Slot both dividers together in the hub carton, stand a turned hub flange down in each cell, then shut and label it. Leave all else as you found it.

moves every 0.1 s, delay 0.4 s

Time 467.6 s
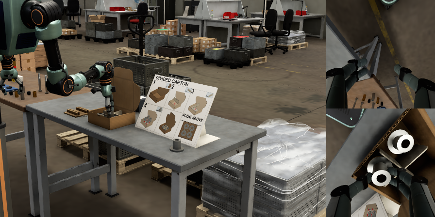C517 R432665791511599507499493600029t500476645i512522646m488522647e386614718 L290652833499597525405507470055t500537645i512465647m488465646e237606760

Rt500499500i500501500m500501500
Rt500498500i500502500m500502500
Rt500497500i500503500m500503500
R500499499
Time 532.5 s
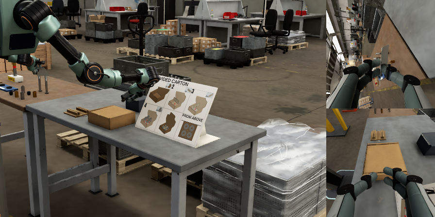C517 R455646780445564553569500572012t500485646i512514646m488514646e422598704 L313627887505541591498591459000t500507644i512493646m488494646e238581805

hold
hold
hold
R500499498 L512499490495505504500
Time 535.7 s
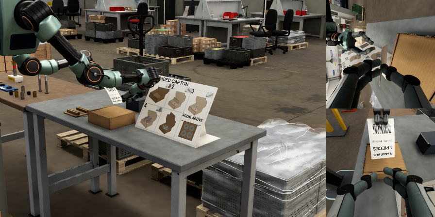C517 R455646779445564554570500571012t500485646i512514646m488514646e421599703 L431636806563553443456585531000t500507644i512493646m488494646e330607789

hold
hold
hold
R499499500 L499500500
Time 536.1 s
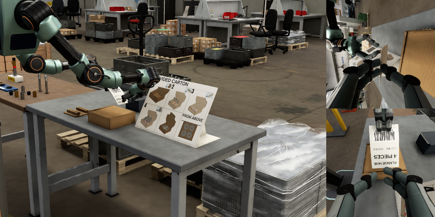C517 R455646779445564554570500571012t500485646i512514646m488514646e421599703 L436637803563547438466588532000t500507644i512493646m488494646e335604790

R498499501 L498500501
hold
hold
hold
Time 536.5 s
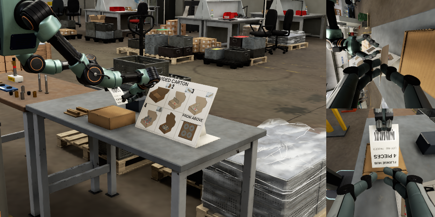C517 R455646779445564554570500571012t500485646i512514646m488514646e421599703 L436637803563547438466588532000t500507644i512493646m488494646e335604791

L498508502502500501500
L496517505503501502500
L492520508503501503500
R498500501 L490517510503500503500
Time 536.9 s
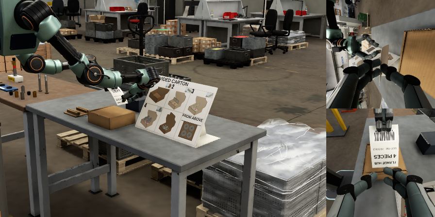C517 R455646779445564554570500571012t500485646i512514646m488514646e421599703 L435637803563547438466588532000t500507644i512493646m488494646e335604791

R492504506 L488516511504499503500
R485509512 L488516510504500503500
R482513515 L488517510504500504500
R482513516500500499500 L489517510504500504500
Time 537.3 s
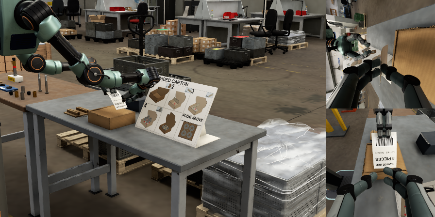C517 R455646779445564554570500571012t500485646i512514646m488514646e421599703 L433645806561551440463586536000t500507644i512493646m488494646e335603793

R482513516 L490518508504500504500
R482513516 L492519507505500504500
R484512514 L493519505505500505500
R486509511 L494517503504500505500
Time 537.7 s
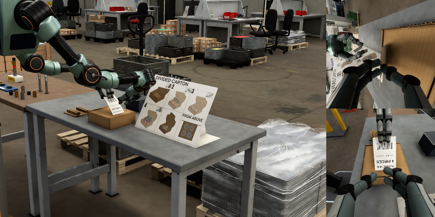C517 R449651785445564554570500572012t500485646i512514646m488514646e418600706 L429652811558558443459581541000t500507644i512493646m488494646e333604795

R492504506 L496509502
hold
L499499499501500500500t500497499i500505498
hold
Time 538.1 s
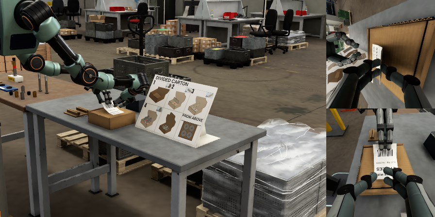C517 R442657792445564554570500572012t500485646i512514646m488514646e414601711 L425661814554565447453576546000t500507644i512493646m488494646e333603796

hold
hold
R499499499
L499498499
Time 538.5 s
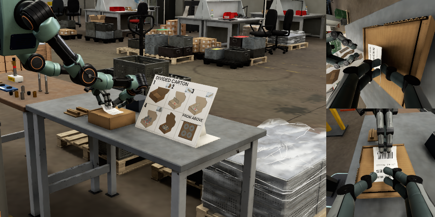C517 R441658793445564554570500572012t500485646i512514646m488514646e413601712 L425663814553567448452574547000t500508645i512493646m488494646e333603797

R499499498
L499498499
hold
hold
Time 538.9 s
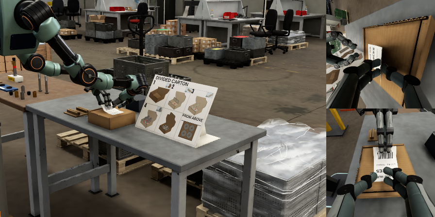C517 R441658793445564554570500572012t500485646i512514646m488514646e413601712 L425663814553567448452574547000t500508645i512494646m488494646e333603797

L499499499
R496502504
R491509511500499500500
R490513513
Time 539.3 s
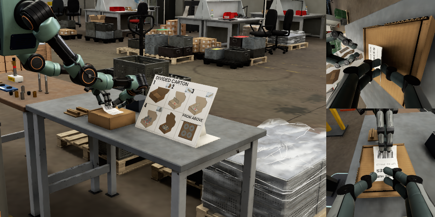C517 R441658792445564554570500572012t500485646i512514646m488514646e413601711 L425663814553567448452574547000t500508645i512494646m488494646e333603796

R492514509
R495513504
R498510501
R499506499
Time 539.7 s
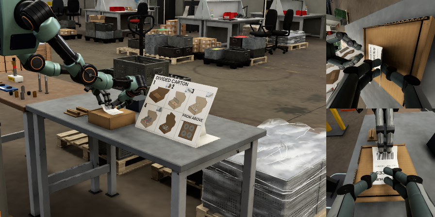C517 R439661795445564553569500572012t500485646i512514646m488514646e413600714 L425663814553567448452574547000t500508645i512494646m488494646e333603796

R498505498m500502501
Rm500503502
hold
Rm500504503
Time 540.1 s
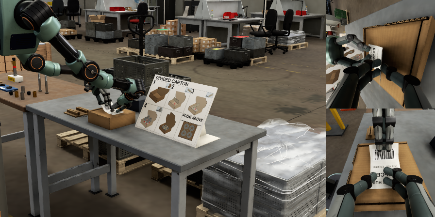C517 R438665798445564554569499572012t500485646i512514646m488512645e415597718 L425663814553567448452574547000t500508645i512494646m488494646e333603796

Rm500505503 Lt500498499i500502499m500502499
R497503497m500506503 Lt500499500i500501500m500501500
Rm500507503 L495498504t500502500i500498500m500498500
Rm500507503 L486497513t500503500i500497500m500497500
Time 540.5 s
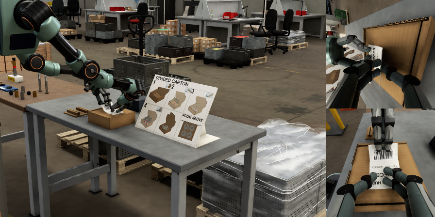C517 R438665798445564554569499572011t500485646i512514646m488511645e415596718 L425663814553567448452574547000t500508645i512494646m488494646e333603796

Rm500508503 L478492520t500501500i500499500m500499500
R498503497m500508503 L472483525t500501499i500498500m500498500
Rm500508504 L474476523t500510500i500490500m500489500
Rm500508504 L477474521t500519500i500481500m500480500
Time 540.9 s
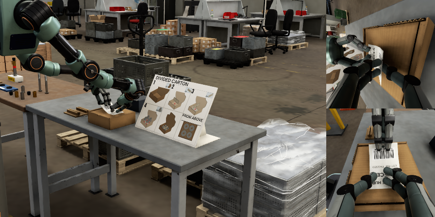C517 R438665798445564554569499572011t500485646i512514646m488511645e415597718 L424662815553567448453574547001t500511646i512493646m488493647e333603797

Rm500508504 L481475518t500525500i500475501m500475500
L485481514t500526500i500472501m500473500
R495504501m500509503 L490488509
R490504506 Lt500510500
